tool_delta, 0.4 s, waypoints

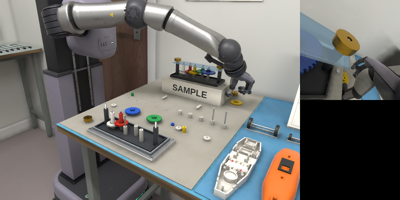R 302 316 756, -5 99 13, 92 0 39, 29, tips 13 11 91, 13 68 91, 5 36 63, -9 34 55. Base. Camera 342, 0 40 92, 100 0 0

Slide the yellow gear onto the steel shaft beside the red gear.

R495501529500500500501t500500500i500500500m500500500r500500499 B500500500
